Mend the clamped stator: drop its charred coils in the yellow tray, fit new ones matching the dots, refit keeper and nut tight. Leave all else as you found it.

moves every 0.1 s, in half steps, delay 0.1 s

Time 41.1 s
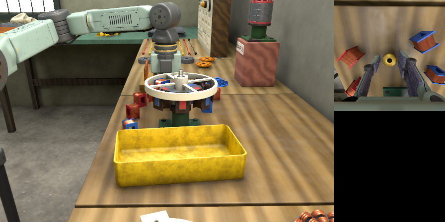C522 R502575457500600500600500502046e417523487

R502454494500500500503
R504430486
R506412477
R506402469
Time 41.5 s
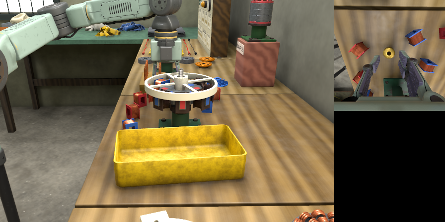C522 R503563456500600500600500502049e418518486

R508402463
R509402459
R512408449
R515420438
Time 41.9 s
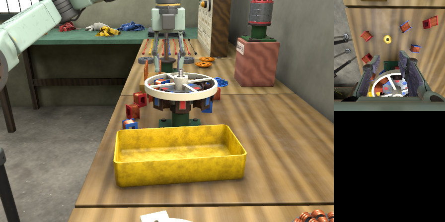C522 R504542447501600500600499502049e423507482

R518446426e550468470
R521474414
R521494413
R519500414
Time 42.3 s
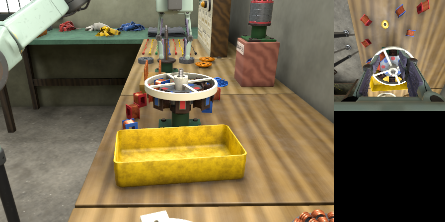C522 R508533431500600500600500502049e432499476

R514504431
R511510451
R508524471
R504540486
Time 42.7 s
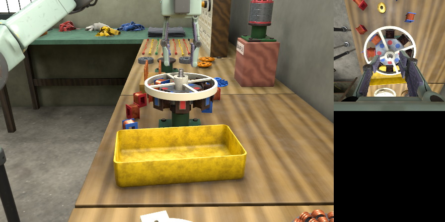C522 R511534418500600500600500502049e441496470

R501544496
R500534500
R499522502
hold
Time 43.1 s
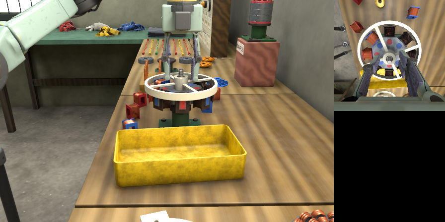C522 R511542417500600500600500502049e442499471

R500502500
R500500500500500500473
hold
hold
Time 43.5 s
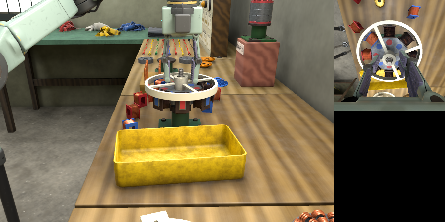C522 R511543417500600500600500502047e442500472

hold
hold
hold
hold
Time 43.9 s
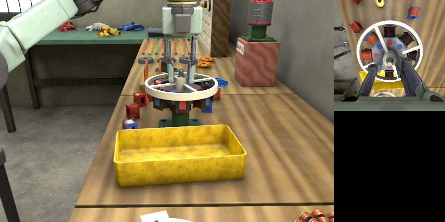C522 R511543417500600500600500502032e442500472

hold
hold
hold
R500484500
R500468500
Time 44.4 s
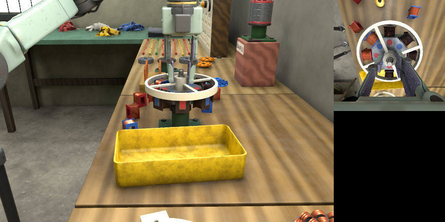C522 R511543417500600500600500502031e442500472

R500452500
R500446500
R502444499e506480485
R508448500
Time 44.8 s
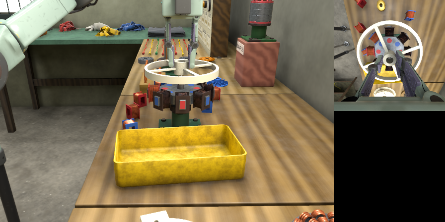C522 R511532417500600500600500502031e441496470

R526466503
R544486506
R570502508
R588508511
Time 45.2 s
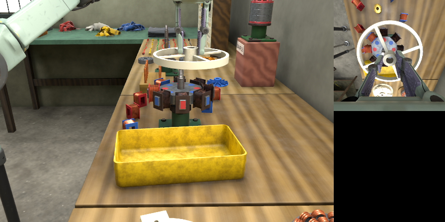C522 R518526418500600500600500502031e445493465

R604508513
R608508512
R607514512
R600526512
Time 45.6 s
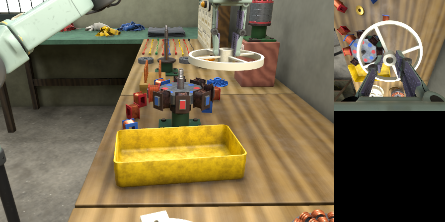C522 R540528420499600499600501502031e459495455

R584552512
R564580509
R540598506
R520606503
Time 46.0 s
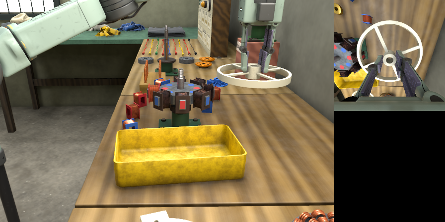C522 R556540422499600500600501502031e471502445

R506606502
R502600501
R500582500
R500566500
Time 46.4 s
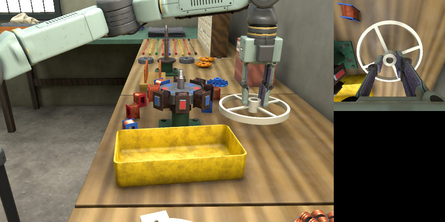C522 R557562423500600500600500502031e472511449

R500542500500500500500
R498526499
R500512500
hold
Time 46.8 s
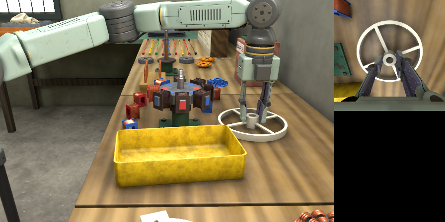C522 R557571422500600500600500502031e472516451

hold
hold
R500498500500500500514
hold
hold
